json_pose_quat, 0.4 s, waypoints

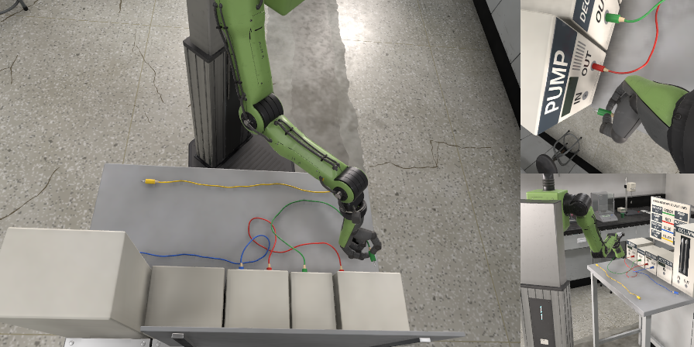R 654 -266 62, 90 16 -39, -28 -47 -84, 2, tips 17 34 106, 19 57 108, 7 45 63, -10 43 56. Base. Camera 546 -714 1008, -24 40 -88, 76 65 9
{"arm": {"position": [0.654, -0.266, 0.062], "rotation": [0.340, -0.738, 0.390, -0.433], "gripper": 0.002, "thumb": [0.017, 0.034, 0.106], "index": [0.019, 0.057, 0.108], "middle": [0.007, 0.045, 0.063], "ring": [-0.010, 0.043, 0.056]}, "base": [0.000, 0.000, 0.000]}

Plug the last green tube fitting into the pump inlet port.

{"arm": {"position": [0.655, -0.280, 0.047], "rotation": [0.335, -0.702, 0.455, -0.434], "gripper": 0.000, "thumb": [0.018, 0.044, 0.100], "index": [0.021, 0.047, 0.101]}, "base": [0.000, 0.000, -0.001]}
